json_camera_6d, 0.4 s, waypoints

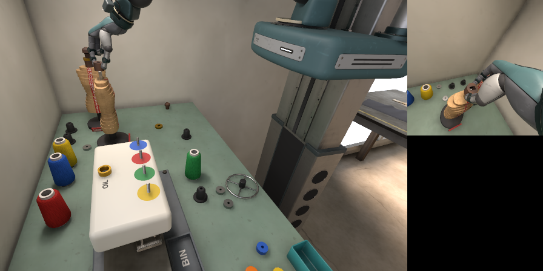R -320 -222 632, -21 93 31, -87 -32 36, 13, tips 15 27 125, 15 66 126, 7 44 65. Base. Camera 478, 7 -84 -54
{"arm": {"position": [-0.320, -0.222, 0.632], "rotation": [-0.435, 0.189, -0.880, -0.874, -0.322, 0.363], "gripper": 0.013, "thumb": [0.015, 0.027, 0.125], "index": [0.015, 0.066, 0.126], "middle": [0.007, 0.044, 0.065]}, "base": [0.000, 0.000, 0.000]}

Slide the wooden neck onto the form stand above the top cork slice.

{"arm": {"position": [-0.323, -0.201, 0.644], "rotation": [-0.433, 0.187, -0.882, -0.875, -0.322, 0.362], "gripper": 0.000, "thumb": [0.017, 0.035, 0.123], "index": [0.016, 0.059, 0.123], "middle": [0.007, 0.044, 0.065]}, "base": [0.000, 0.000, 0.000]}
